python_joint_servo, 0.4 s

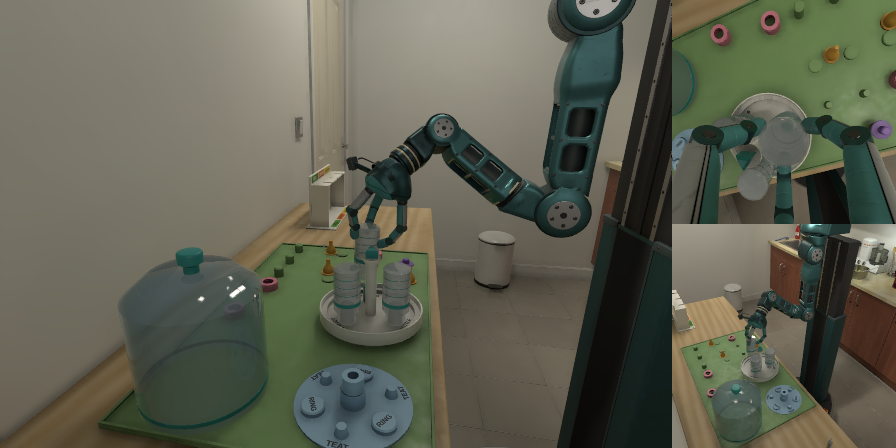R joints 10 -7 135 31 -80 136, 429 -1 166, 34 -2 -94, -76 -60 -26, 47, tips 0 -32 151, 28 16 152, -28 16 152. Torso joints 800. Base. Camera 383 749 421, 14 -94 -30, -99 -15 -1
arm.servo_j([0.179, -0.120, 2.356, 0.533, -1.388, 2.378])
arm.gripper.move(0.047)
arm.move_thumb(0.000, -0.032, 0.151)
arm.move_index(0.028, 0.016, 0.152)
arm.move_middle(-0.028, 0.016, 0.152)
torso.move(0.800)
base.move(0.000, 0.000, 0.000)

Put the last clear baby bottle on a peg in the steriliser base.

arm.servo_j([0.139, -0.133, 2.361, 0.504, -1.392, 2.405])
arm.gripper.move(0.033)
arm.move_thumb(0.000, -0.025, 0.149)
arm.move_index(0.017, 0.010, 0.148)
arm.move_middle(-0.017, 0.010, 0.148)
